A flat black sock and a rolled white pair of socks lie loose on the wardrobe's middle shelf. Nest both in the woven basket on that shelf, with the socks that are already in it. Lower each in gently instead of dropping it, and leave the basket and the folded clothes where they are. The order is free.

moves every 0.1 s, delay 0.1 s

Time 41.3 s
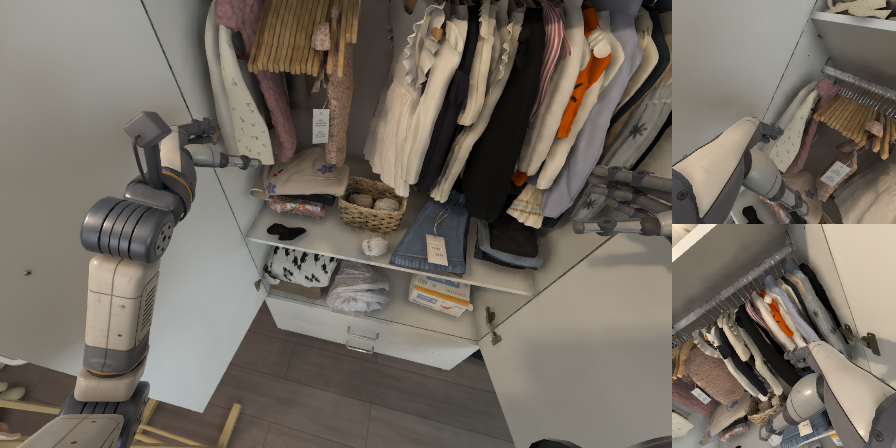C549 R587559315429535561562492578096t515488623i521606624m504606625r487607622l472604602e588597227 L457560348554537576575521437096t515512623i521394624m504394625r487393622l472396602e428601259

hold
R500501500 L500501500
R500504500e500504500 L500504500e500504500
R500508500e500509500 L500508500e500509501
R500512500e501513500 L500512500e500513501
R500516500e501516500 L500516500e500516501
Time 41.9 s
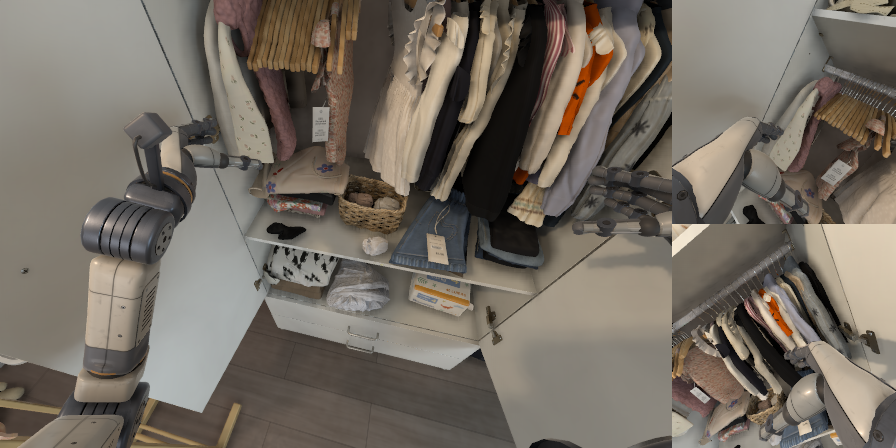C549 R587559315429535561563492578096t515488623i521606624m504606625r487607622l472604602e588598227 L457560348554537576575521437096t515512623i521394624m504394625r487393622l472396602e428602259

R500520500e500520500 L500520500e500520500
R500523500e498522500 L500523500e500522498
R500526500e496523499 L500526500e501523495
R500525500e497523499 L500526500e501523496
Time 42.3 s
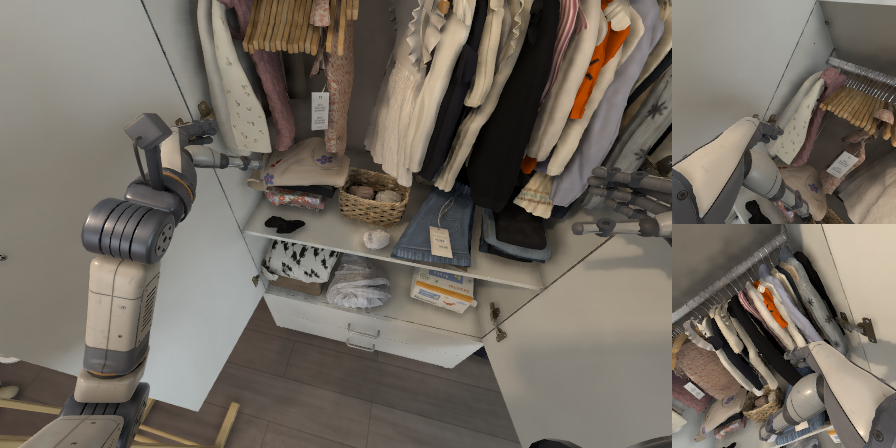C549 R587559315429535561562492578096t515488623i521606624m504606625r487607622l472604602e587598227 L457560348554537576575521437096t515512623i521394624m504394625r487393622l472396602e428602259

R500522500e500521500 L500522500e500521500
R500519500e501520500 L500519500e500520502
R500520500e501520500 L500519500e500520501
R500521500e500521500 L500520500e500521500
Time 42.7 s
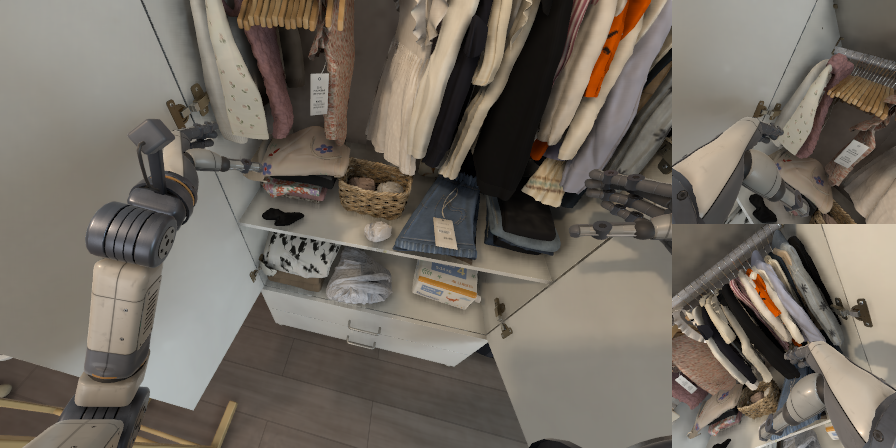C549 R587560315429535561563492578096t515488623i521606624m504606625r487607622l472604602e587598226 L457561348554537576575521437096t515512623i521394624m504394625r487393622l472396602e428602258

R500521500e500521500 L500521500e500521499
R500520500e501520500 L500520500e500520500
R500521500e500520500 L500521500e500520500
R500520500e500520500 L500520500e500520500
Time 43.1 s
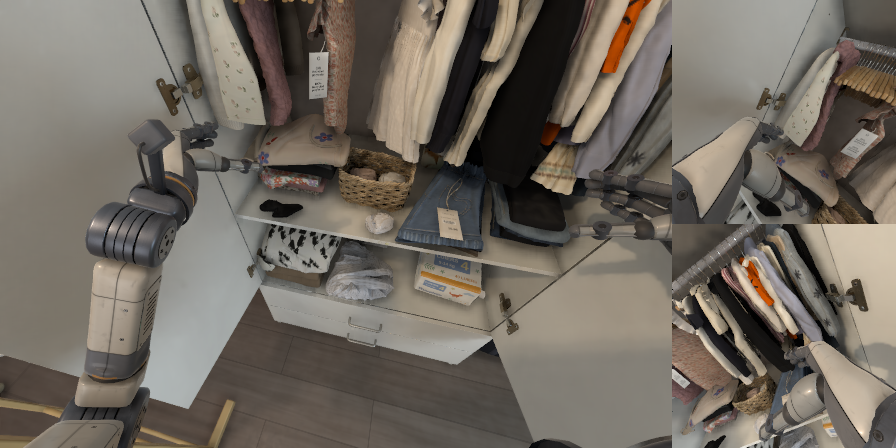C549 R586560315429535561563492578096t515488623i521606624m504606625r487607622l472604602e586599226 L457561348554537576575521437096t515512623i521394624m504394625r487393622l472396602e428603258

R500519500e501520501 L500520500e500520501
R500520500e501520500 L500520500e500520500
R500521500e500520500 L500520500e500520500
R500519500e501519500 L500519500e500519501
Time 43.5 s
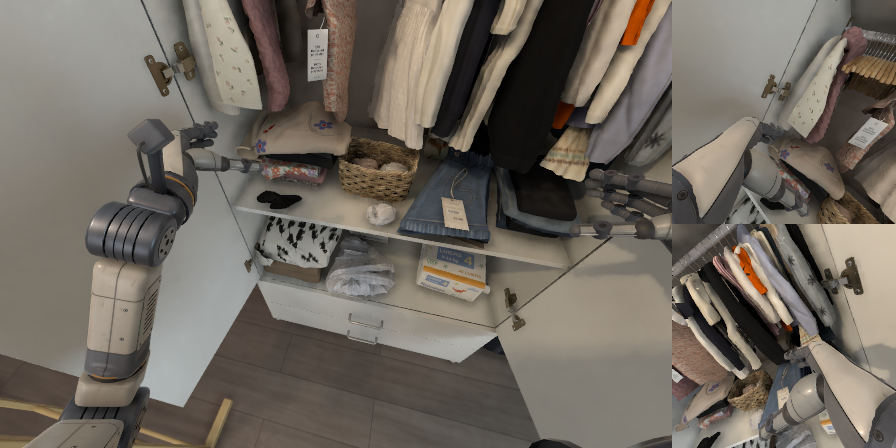C549 R586560315429535561562492578096t515488623i521606624m504606625r487607622l472604602e586599226 L457561348554537576575521437096t515512623i521394624m504394625r487393622l472396602e428603258

R500520500e500520500 L500520500e500520500
R500519500e500520501 L500520500e500520500
R500520500e500520500 L500520500e500520500
R500521500e500520500 L500521500e500520500
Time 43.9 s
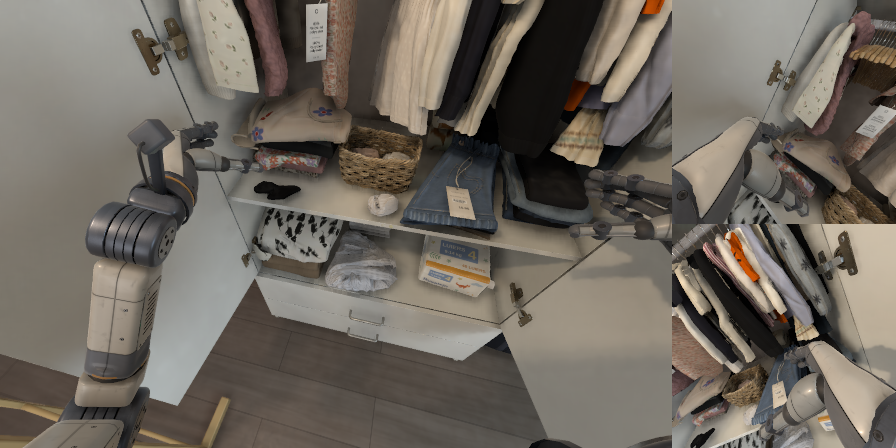C549 R586560315429535561563492578096t515488623i521606624m504606625r487607622l472604602e587599226 L457561348554537576575521437096t515512623i521394624m504394625r487393622l472396602e428603258

R500521500e500520500 L500521500e500520500
R500520500e501520500 L500520500e500520501
R500520500e501521500 L500520500e500521501
R500520500e500521501 L500520500e500520501
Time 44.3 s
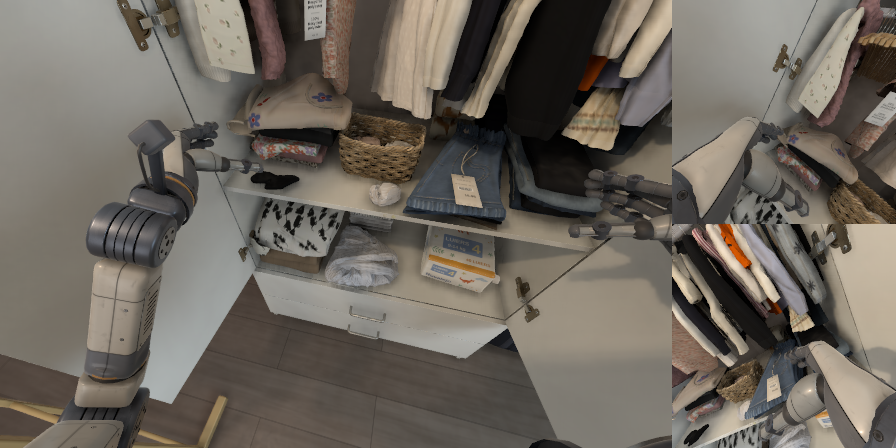C549 R586560315429535561562492578096t515488623i521606624m504606625r487607622l472604602e587598226 L457562348554537576575521437096t515512623i521394624m504394625r487393622l472396602e428602258

R500520500e500521501 L500520500e500520501
R500521500e500520500 L500521500e500520500
R501520500e500520500 L500520500e500520500
R500519500e501519500 L500519500e500520501
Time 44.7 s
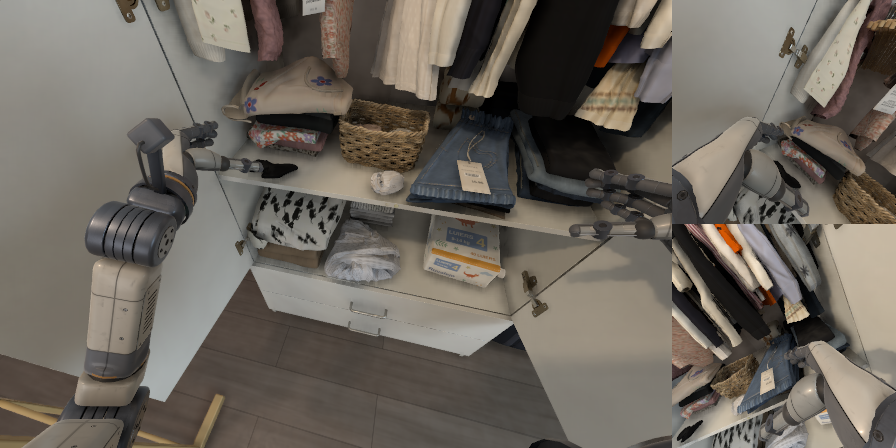C549 R587560315429535561562492578096t515488623i521606624m504606625r487607622l472604602e587599227 L457561348554537576575521437096t515512623i521394624m504394625r487393622l472396602e428603258

R500516500e503518501 L500516500e500519503
R500513500e504516502 L500513500e499517505
R500509500e503511501 L500509500e499511504
R500504500e501505500 L500505500
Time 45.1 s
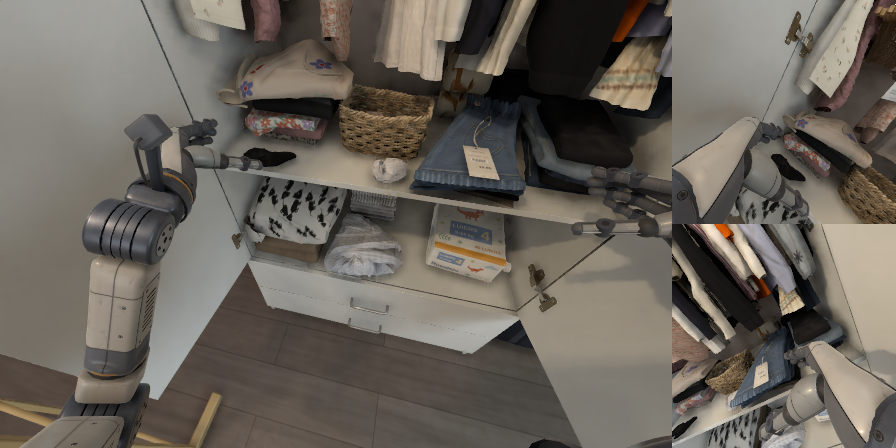C549 R587558315429535561563492578096t515488623i521606624m504606625r487607622l472604602e588598227 L457560348554537576575521437096t515512623i521394624m504394625r487393622l472396602e428602260

hold
R500501500
hold
hold
hold
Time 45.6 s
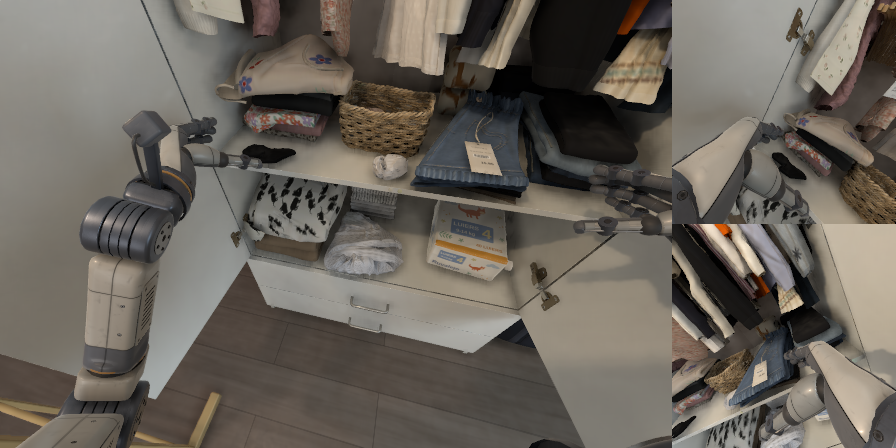C549 R587558315429535561563492578096t515488623i521606624m504606625r487607622l472604602e588597227 L457560348554537576575521437096t515512623i521394624m504394625r487393622l472396602e428601260

hold
Ri501500500r500489501l500498501
Ri502500500m501500500r500458494l502476507
Ri502500500m502500500r502437467l506446496
Rm502500500r503450448l507439468
Rl505462455
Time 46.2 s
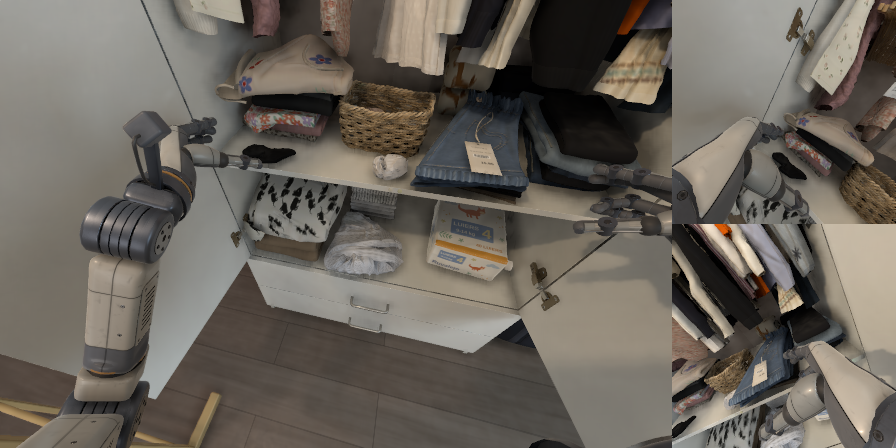C549 R587558315429535561563492578096t515488623i523605624m506606625r489543590l477549597e588597227 L457560348554537576575521437096t515512623i521394624m504394625r487393622l472396602e428601260

Rl501489465
Rl500500486
Rt500501500i500499500m500499500r500501495l500501494
R496500503499499499500t500512501i500485501m500488500 L500502499
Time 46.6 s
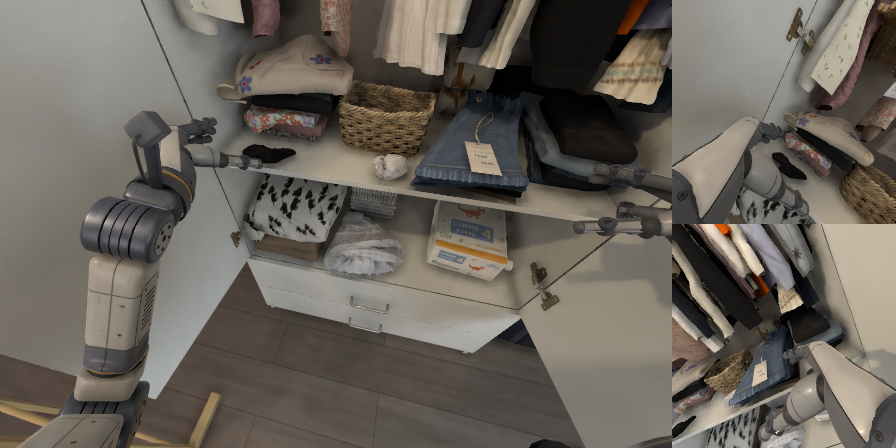C549 R587558315429535561563492578096t515488623i523605624m506606625r490540569l478538562e588597227 L457560348554537576575521437096t515512623i521394624m504394625r487393622l472396602e428601260

R489501507499497498500 L499505498500501501500
R479501513498495497500t500514501i501488500m500488500 L498511496499501501500
R470502518496492495500t500505500m500495500 L497518493499502502500
R463502522495491494500t500505500m500495500 L497523491499502503500
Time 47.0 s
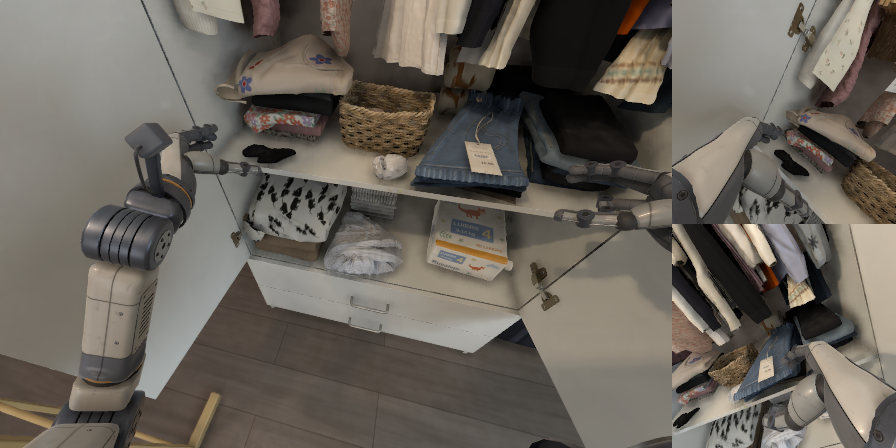C549 R578559320426541554556492583073t515503624i524589625m506592625r490540566l478539560e592595230 L456564346554539574573522435096t515512623i521394624m504394625r487393622l472396602e426603254

R458503524496491494500t500505500i500497500m500498500 L496528490498503503500
R454503525496490493500t500513500i499493500m500494499r500500497l501501498 L495532488498503504500
R454503524495491492500t500505500i500498500m500498500r500500499l500500499 L495533487498503504500
R456503522496493493500t500497500i500502500 L495532487498503504500
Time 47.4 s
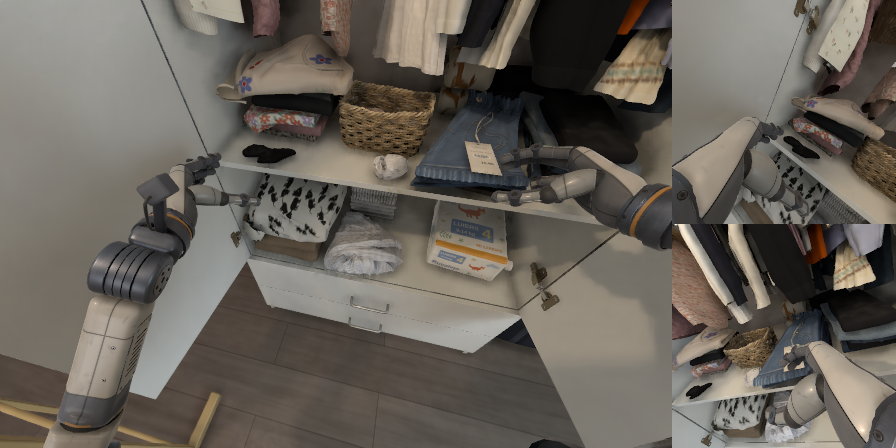C549 R561561329424551541544493590060t515511625i524584625m506588625r490540565l479539559e599588238 L455576342555543571569524432096t515512623i521394624m504394625r487393622l472396602e424605244

R456503520497494493500r500500501l500500501 L495532488498504504500e489495469
R461502517497495494500r500500501e519456529 L496528490498503503500e490494474
R473502512498497496500i500501500e515456520 L497520493498502502500e495496483
R482502509499498497500e510465514 L498513495e498498490
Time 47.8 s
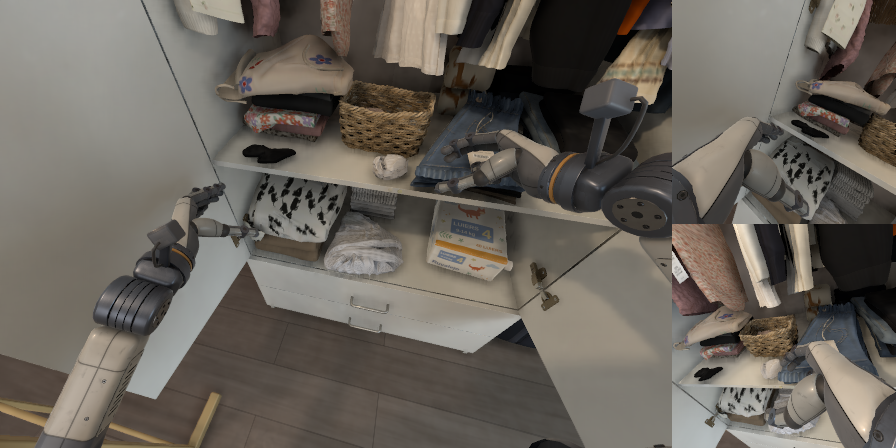C549 R544563336427560532535493593067t515506625i524588625m506588625r490540566l479539559e609571251 L453589337556548567565525428096t515512623i521394624m504394625r487393622l472396602e421603230

R483502507499498497500e504474515 L498511496499501502500e497498492
R484501507499499498500e499486518 L498511497
R484502508499499498500e493503522 L498511496499501501500
R476504511498497496500 L498513495499502501500
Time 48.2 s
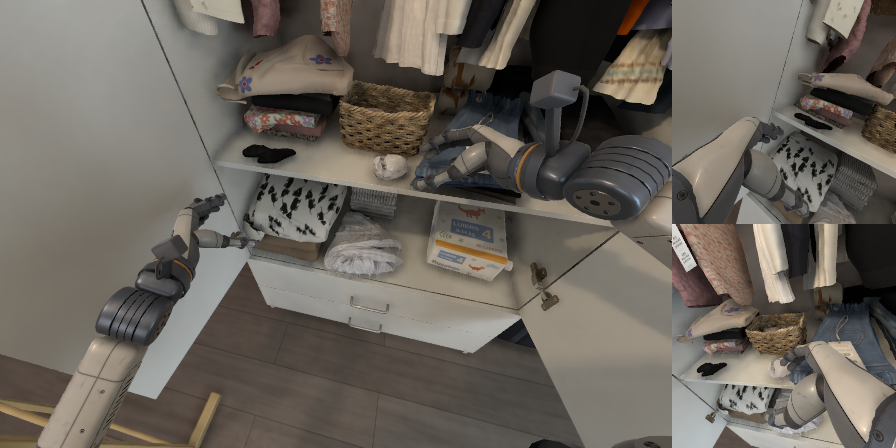C549 R537563339428563530533494594067t515506625i524588625m506588625r490540566l479539560e611560258 L452594335556550566563525427096t515512623i521394624m504394625r487393622l472396602e420603226

R463506515498496494500 L497517494499502502500
R454507518498496492500 L497517494499502502500
R452507520498497492500 L498513495499501502500
R453508520498497492500 L499508497
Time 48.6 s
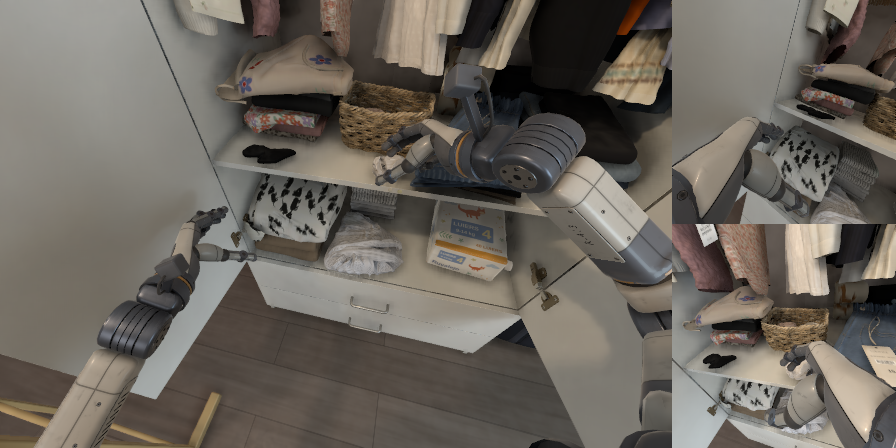C549 R521566346433570524528494596067t515506625i524588625m506588625r490540566l479539560e598570278 L451601332556553564561526425096t515512623i521394624m504394625r487393622l472396602e418601221

R453510521498497491500
R454511522498497491500
R454511523498498492500
R455511524498498493500
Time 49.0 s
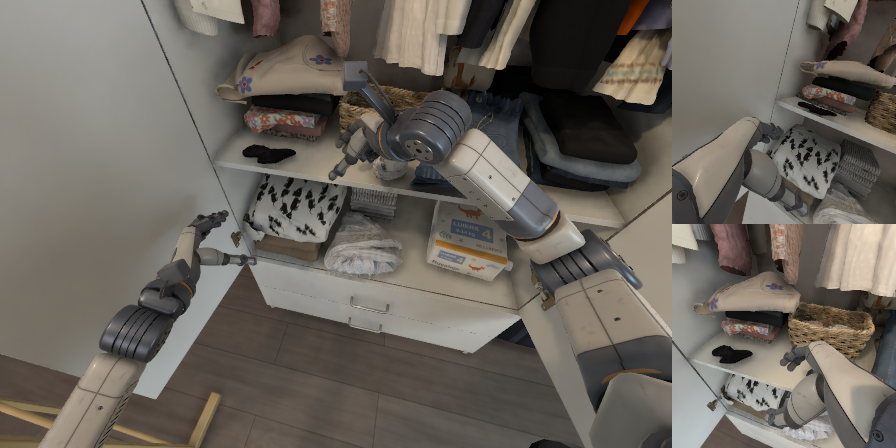C549 R501571355442579518522494597067t515506625i524588625m506588625r490540566l479539560e578571295 L451602332556553564561526425096t515512623i521394624m504394625r487393622l472396602e419601220

R456511525498498493500
R457511527498499493500
R459511528499499493500
R461511529499498493500e457473511
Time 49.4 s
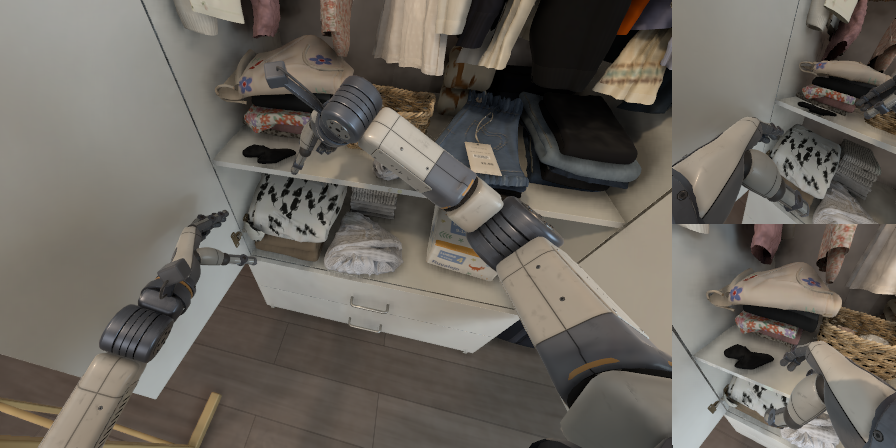C549 R482576366451586513519496598067t515506625i524588625m506588625r490540566l479539560e558566305 L451602332556553564561526425096t515512623i521394624m504394625r487393622l472396602e419601220

R464510529499499494500e459465508
R470508529500500496500e459470502
R476509526500500498500e460480496
R482509521e465484494
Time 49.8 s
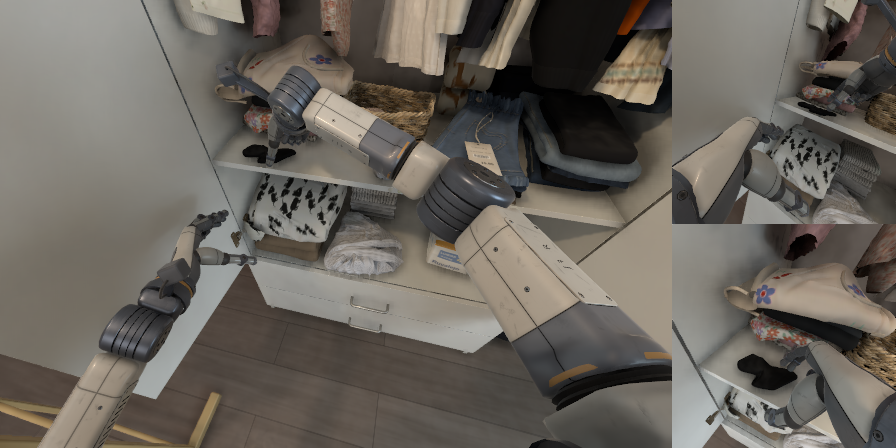C549 R467581378459591511516496599067t515506625i524588625m506588625r490540566l479539560e538553308 L451602332556553564561526425096t515512623i521394624m504394625r487393622l472396602e419601220

R488507516e473488493
R494504511
R497502506
hold
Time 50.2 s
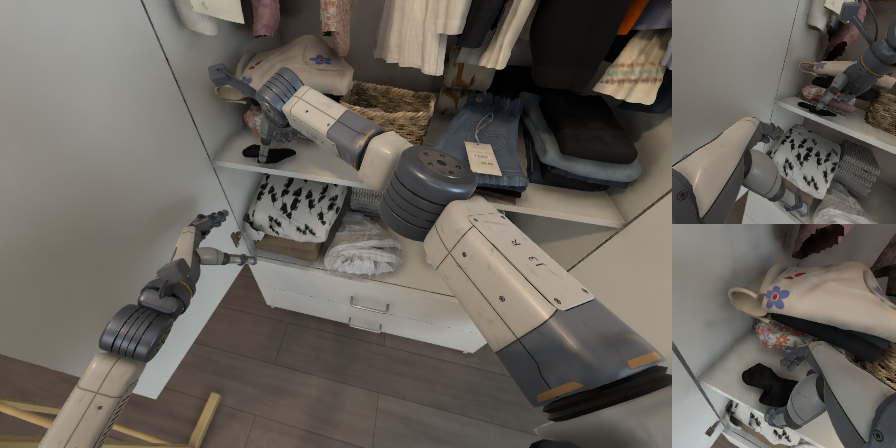C549 R462584384459591510516496599067t515506625i524588625m506588625r490540566l479539560e524547305 L451602332556553564560526425096t515512623i521394624m504394625r487393622l472396602e419601220

R500500500
hold
hold
hold
hold
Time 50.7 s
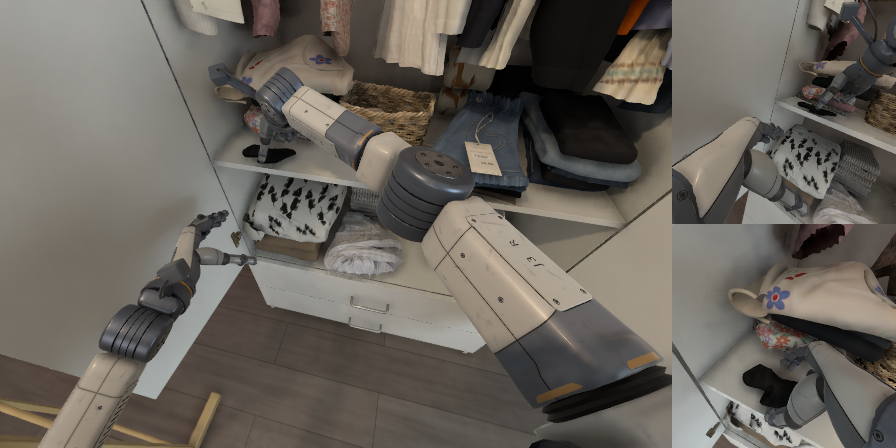C549 R461583384459590510516496599067t515506625i524588625m506588625r490540566l479539560e524547305 L451602332556553564560526425096t515512623i521394624m504394625r487393622l472396602e419601220

R501502501
R501504502501500500500
R501505503
R502504503e498498501
R501504502e499497500
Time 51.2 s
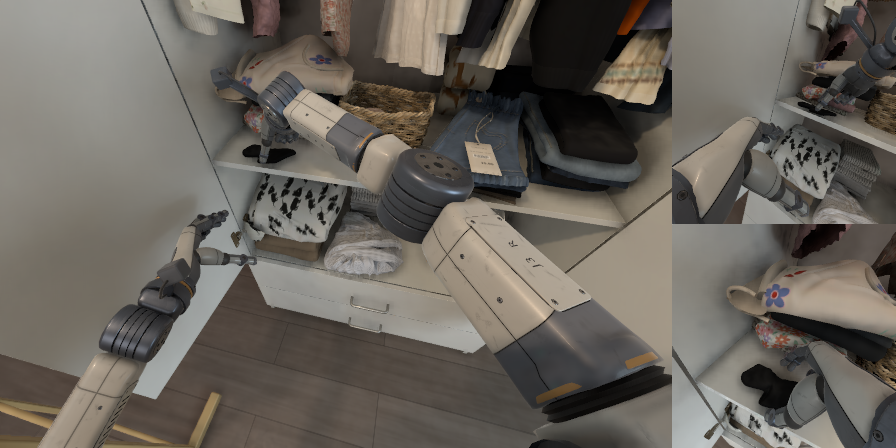C549 R462585385459590511516495599067t515506625i524588625m506588625r490540566l479539560e524548305 L451602332556553564560526425096t515512623i521394624m504394625r487393622l472396602e419601220

R502504502e499498500
R501505502e498499499 Le498499500
R501506501
R500506500
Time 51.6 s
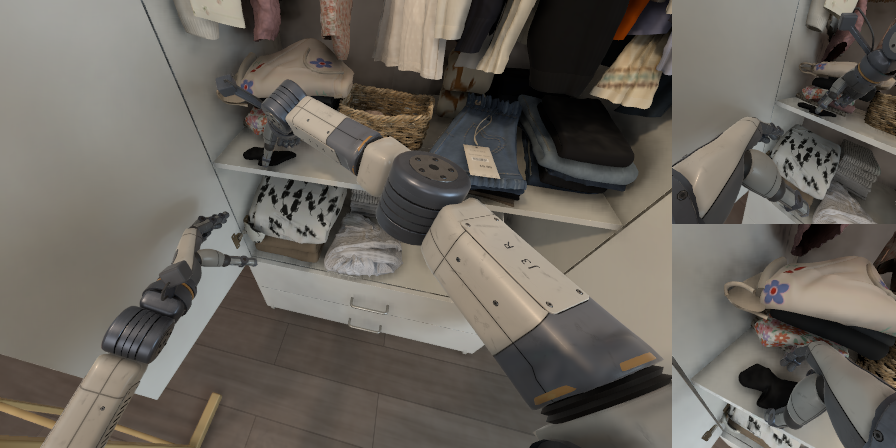C549 R462588386459591511516495599067t515506625i524588625m506588625r490540566l479539560e524548305 L451603332556553563560526425096t515512623i521394624m504394625r487393622l472396602e418601220

R500503500
R500506500
R499500500
Rt499500500
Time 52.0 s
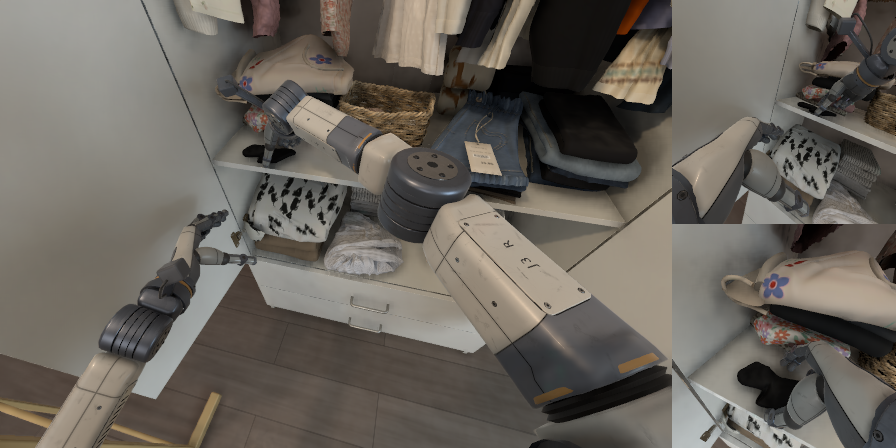C549 R463588386458590511516495599068t516505624i524588625m506588625r490540566l479539560e524548305 L451602332556553564560526425096t515512623i521394624m504394625r487393622l472396602e418601220

hold
hold
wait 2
R500503500
R500505500
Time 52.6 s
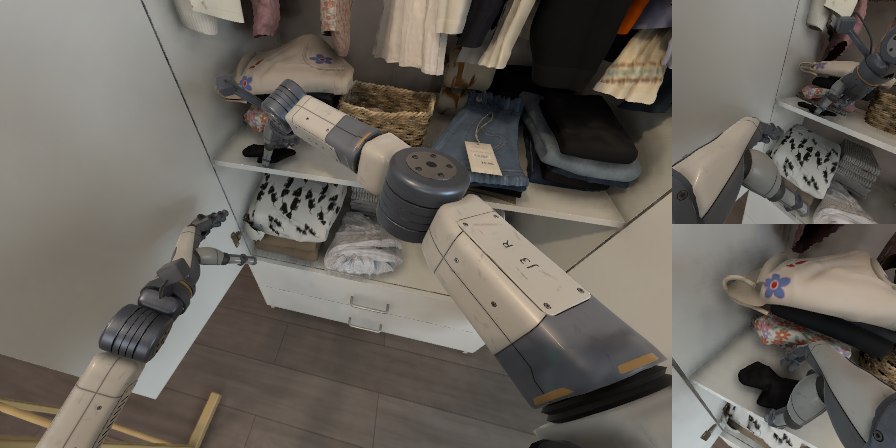C549 R462588386459590511516495599068t515505624i524588625m506588625r490540566l479539560e524547305 L451602332556553564560526425096t515512623i521394624m504394625r487393622l472396602e418601220

hold
R500505500500500499500
hold
Rt498500500
Rt498505500i500494500m500495500
hold
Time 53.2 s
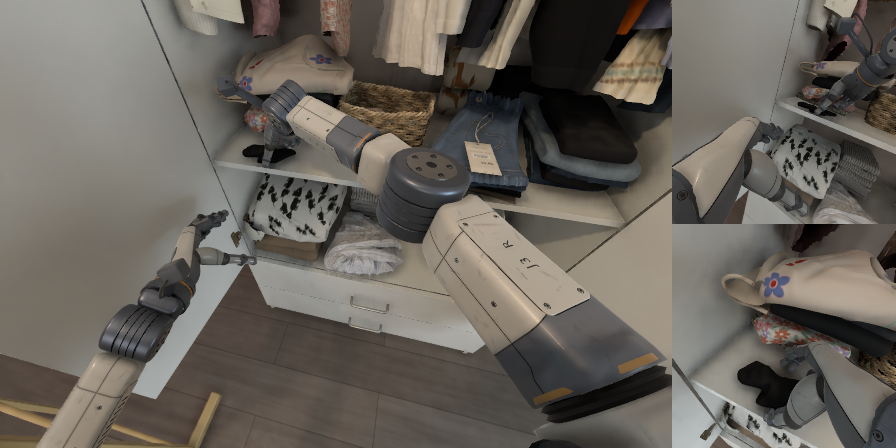C549 R463588386459591511516496599067t517506624i524588625m506588625r490540566l479539560e524548305 L451602332556553564560526425096t515512623i521394624m504394625r487393622l472396602e418601220

Ri500495500m500495500
Rt499505500i500495500m500495500
Ri500495500m500495500
Rt499505500i500495500m500495500
